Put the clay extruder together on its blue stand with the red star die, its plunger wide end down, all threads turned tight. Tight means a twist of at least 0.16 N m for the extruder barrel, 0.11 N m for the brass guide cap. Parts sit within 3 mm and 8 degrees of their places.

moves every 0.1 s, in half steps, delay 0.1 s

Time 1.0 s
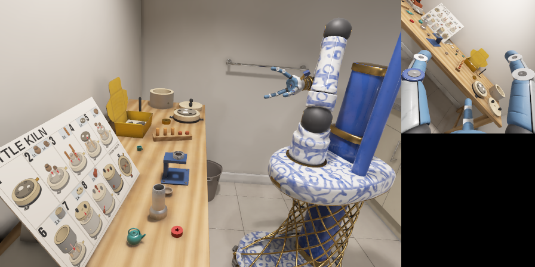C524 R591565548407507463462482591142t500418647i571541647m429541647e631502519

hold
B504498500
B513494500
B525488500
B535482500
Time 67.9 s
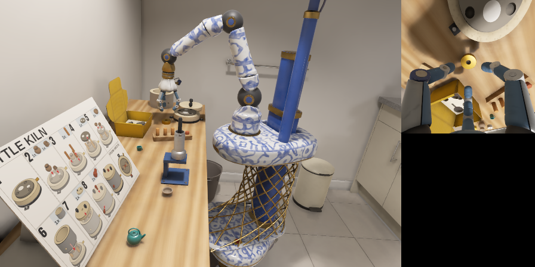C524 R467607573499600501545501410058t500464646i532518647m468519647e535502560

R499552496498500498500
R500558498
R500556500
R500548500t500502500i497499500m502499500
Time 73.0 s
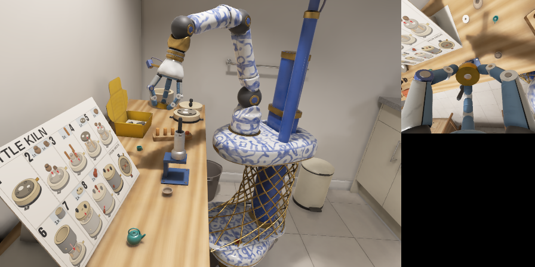C524 R477568465481596481578527556040t500470646i525514646m478513646e540501541

R554470437514464491500e474520454
R547478443518468488500e465528442
R537492451519472486500
R525504464519476486500
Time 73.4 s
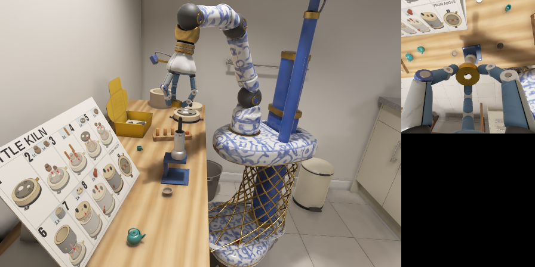C524 R489562452491599489563514576040t500470646i525514646m478513646e535505532

R514512479516482488500
R506512491512488491500
R502506500
R500502500502498498500
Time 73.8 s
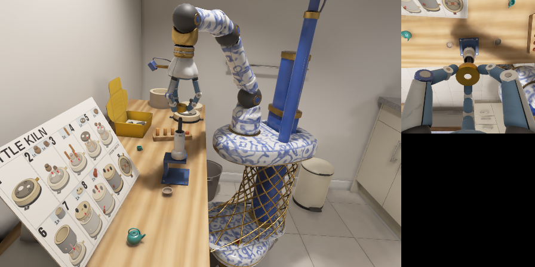C524 R492564449499600499554501584040t500470646i525514646m478513646e528512522

hold
hold
R503512503
R505526505
R505534505
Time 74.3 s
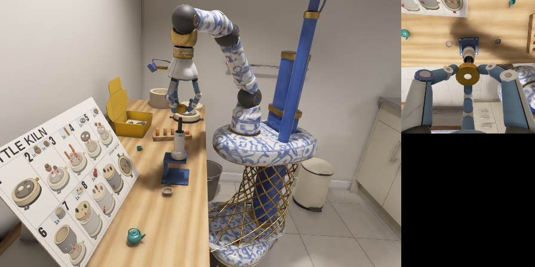C524 R492565449500600500553500584040t500470646i525514646m478513646e527512521

R502536502
R500538500
R500538500
R500538502
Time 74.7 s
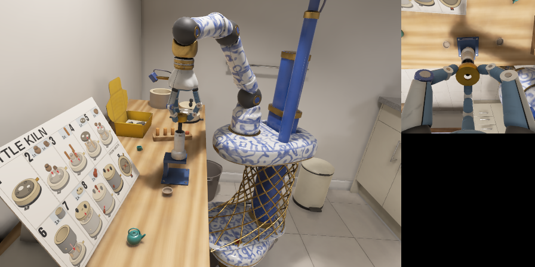C524 R492573449500600500553500585040t500470646i525514646m478513646e527511523

R500536502
R500530500
R500524500
R502518500
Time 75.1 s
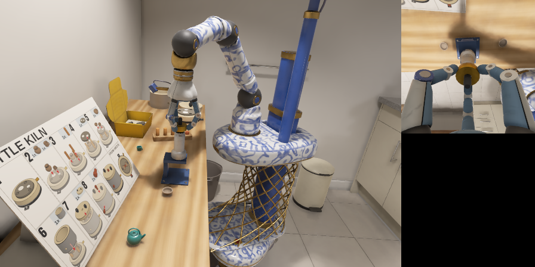C524 R493580450500600500554500584040t500470646i525514646m478513646e526512523

R502514500
Rt500515495i484489493m515491493
hold
hold
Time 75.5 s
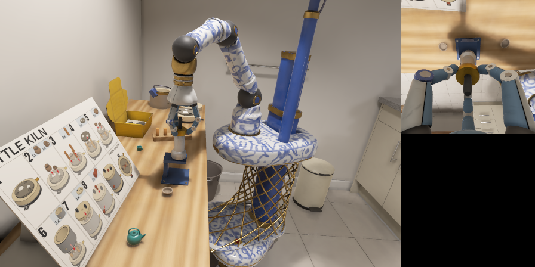C524 R493584449500600500554500584040t500471646i524514646m478513646e526512523

R500502502500512500500
R500502500500534500500
R500500500500562500500
R498500502500588498500
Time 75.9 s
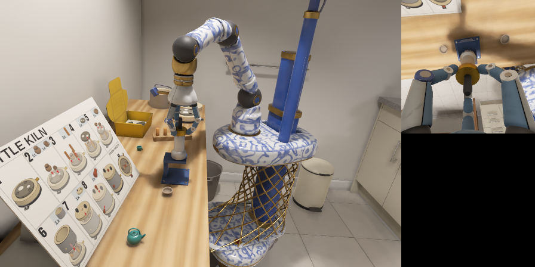C524 R493584449500600500567501575040t500471646i525514646m478513646e527512523

R498502502500604498500
R498500502502610500500
R500500502502610500500
R500502502500610498500
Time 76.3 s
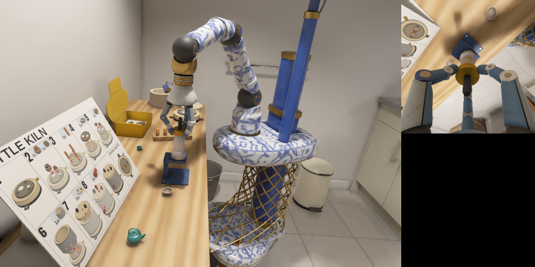C524 R493584449500600500600500510040t500470646i524514646m477512646e530511521

R501500504500610498500
R501500504502610498500
R501502504502610498500t500515494i486489493m517491492
R501502504500610500500
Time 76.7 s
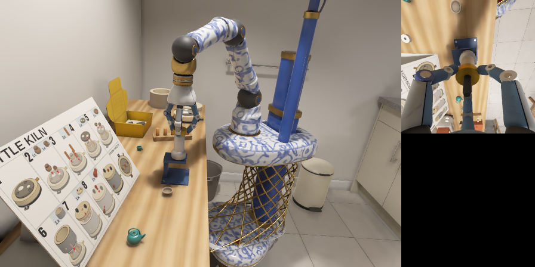C524 R492584449500600500577500436040t500471646i523515646m476513646e533510519

R503502505500610500500
R503502505500610498500
R503500503500610498500
R505500503502608498500
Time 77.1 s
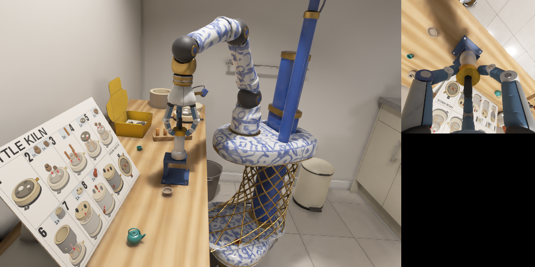C524 R492584449499600499517499401040t500472645i523516646m476514646e535510518

R505502503500608498500
R505502503500610498500t500512496i485487493m518489492
R504500501500610498500
R504500501500610498500
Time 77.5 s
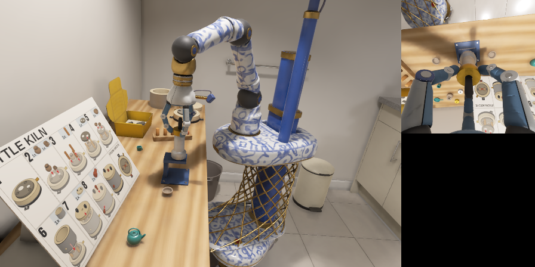C524 R492584449499600500434499425040t500473645i524516646m477515646e538510516

R506500501500608498500
R504500499500608498500
R504502499500610498500t500512495i483487491m516488492
R504500499500610500500
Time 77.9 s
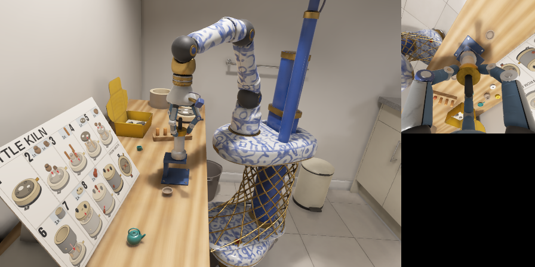C524 R492584450500600500400500495040t500472646i525515646m478514646e540510514

R504500499500610500500i482488492m515489493
R504500499500610498500
R503500497500608498500
R502502498500608500500
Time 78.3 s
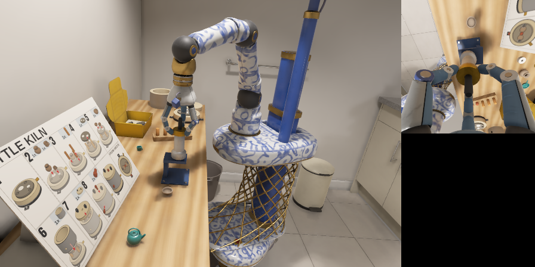C524 R492584450500600500420500560040t500471645i525515646m478514646e543510512

R502500500500608500500
R502500500498610500500
R500502500500610500500
R500500500500610500500t500514495i482490492
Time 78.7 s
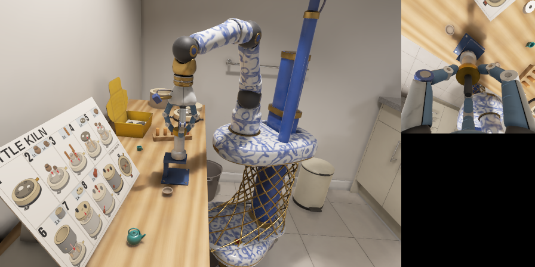C524 R493584449500600500497500600040t500471645i525514646m478513646e546511510

R500500498500598500500t500507498i491495497m508495497
R500500500500578500500t500501500i500501500m500501500
R498500500500550500500t500499500i501500500m499501500
R498502500500522500500t500499500i502501500m499501500
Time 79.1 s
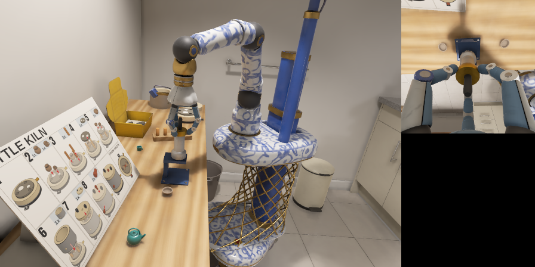C524 R493584449500600500558500582042t500470646i526515646m477514646e548511507

Rt500498500i502501500m499501500
R500500502t500498500i502501500m498501500
Rt500497500i503502500m498501500
Ri502501500
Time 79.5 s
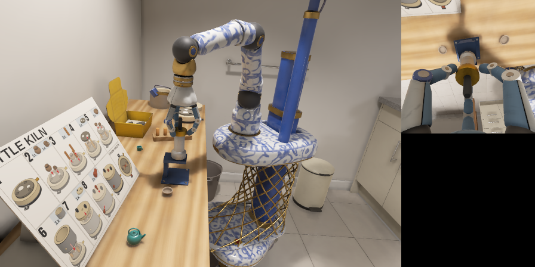C524 R493584449500600500562500578046t500468646i527516646m475515646e549512507

R500500500500486500500t500499500i502501500m496502500
R500500500500464500500m496502500
R500500500500434500500t500499500m496502500
R500500500500408500500i501501500
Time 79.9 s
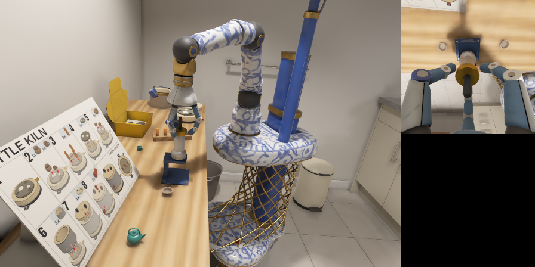C524 R493584450500600500547500588052t500466646i530517646m472517646e548511508

R500498500500396500500
R500498500500392500500
R500500500500390500500m499500500
R500500500500390500500
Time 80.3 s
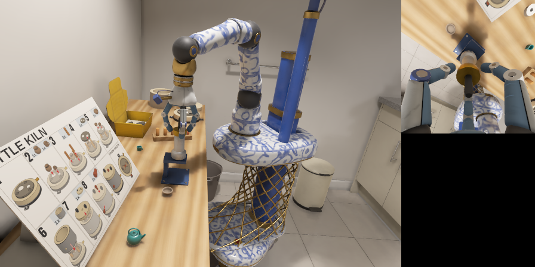C524 R493584449500600500473500596054t500465646i531518646m470518646e545511510

R500500502500390500500
R500500502500390500500
R500500500500390500500
R500498500500390500500
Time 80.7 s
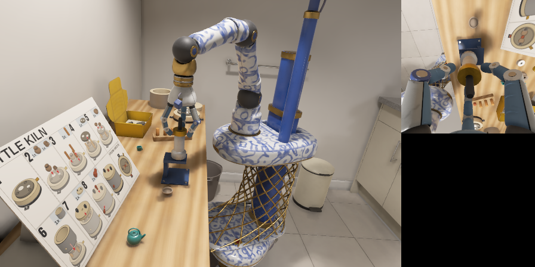C524 R493584449500600500412500547055t500465646i531518646m469518646e543510512

R500498500500390500500
R500500500500390500500
R498500500500392500500
R500500500500390500500
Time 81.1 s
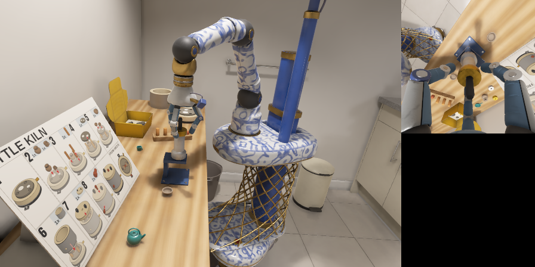C524 R493584449500600500405500469055t500465646i531518646m469518646e540510514

R500500500500390500500
R500500500500390500500
R500498500500392500500
R500498500500392500500
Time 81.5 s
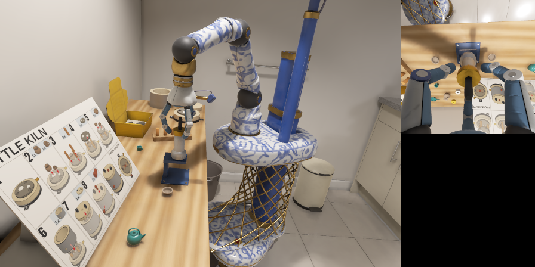C524 R493584449500600500456500410055t500465646i531518646m469518646e537510516

R500500500500390502500
R500500502500390502500
R500500502500390500500
R500500500500390500500
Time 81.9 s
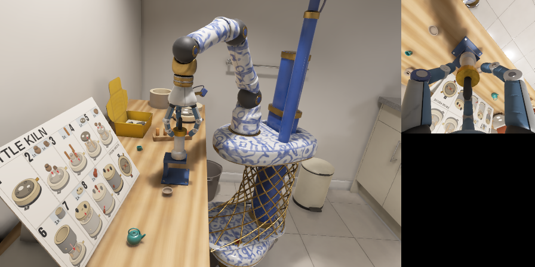C524 R493584449500600500533500406055t500465646i531518646m469518646e534510518

R500500500500390500500
R500500500500390500500
R500500500500390500500
R500500500500390500500e491500506
